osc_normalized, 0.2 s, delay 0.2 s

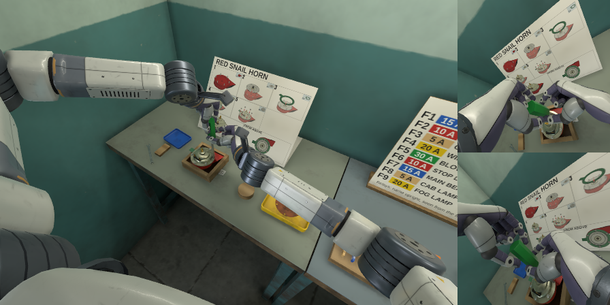R 569 288 164, 4 95 -31, 100 -4 0, 11, tips 15 29 124, 15 64 126, 7 45 63, -10 43 56, -22 42 51. L 569 293 206, 0 0 -100, -100 -6 0, 24, tips 15 -20 124, 15 -74 125, 6 -43 74, -10 -40 66, -21 -39 59. Base. Head 24 48. Camera 122 33 646, 61 27 -74, 41 -91 0

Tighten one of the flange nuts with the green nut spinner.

[0.000, 0.000, 0.000, 0.000, 0.000, 0.000, 1.00, 0.000, 0.000, 0.000, 0.000, 0.000, 0.000, 0.000, 0.000, 0.000, 0.000, 0.000, 0.000, 0.000, 0.000, 0.000, -0.002, 0.001, 0.002, 0.000, -0.005, 0.627, 0.50, 0.000, 0.000, 0.000, 0.000, 0.000, 0.000, 0.000, 0.000, 0.000, 0.000, 0.000, 0.000, 0.000, 0.000, 0.000, 0.000, 0.000, 0.000, 0.000, 0.000]
